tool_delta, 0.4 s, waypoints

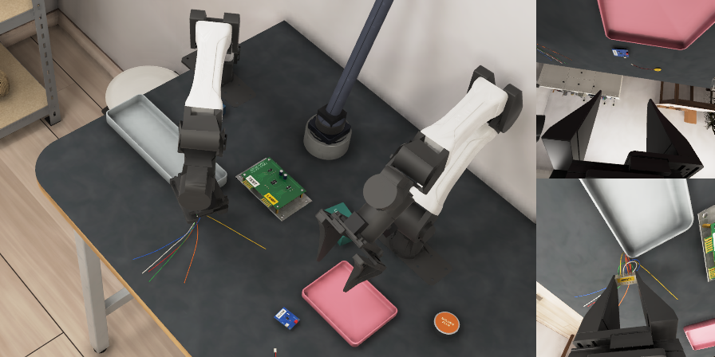R -37 1406 1085, 0 100 1, 92 0 40, 31. L 232 1332 880, -63 63 -46, 58 -1 -81, 75. Camera 1461, 6 77 63, 100 -8 0

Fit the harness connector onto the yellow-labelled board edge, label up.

R482532500502500433490 L500500500
